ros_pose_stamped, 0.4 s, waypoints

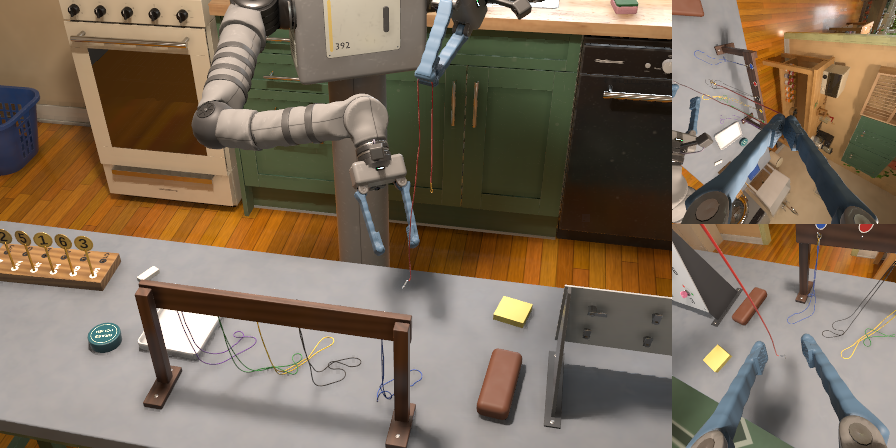R 717 -74 1004, 74 6 -67, 8 -100 0, 50. L 762 -29 1363, 57 -58 -59, 41 -42 81, 0. Camera 1907 -356 1965, -79 12 -60, 18 98 -5
right_pose: {position: {x: 0.7168, y: -0.0735, z: 1.0044}, orientation: {x: -0.914, y: -0.037, z: -0.403, w: 0.018}}
right_gripper: {position: 0.0498}
left_pose: {position: {x: 0.7621, y: -0.0293, z: 1.3631}, orientation: {x: 0.824, y: 0.338, z: 0.171, w: 0.421}}
left_gripper: {position: 0.0000}

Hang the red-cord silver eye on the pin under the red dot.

right_pose: {position: {x: 0.7087, y: -0.0297, z: 0.9791}, orientation: {x: -0.920, y: -0.014, z: -0.392, w: 0.005}}
left_pose: {position: {x: 0.7622, y: -0.0291, z: 1.3630}, orientation: {x: 0.824, y: 0.338, z: 0.171, w: 0.421}}
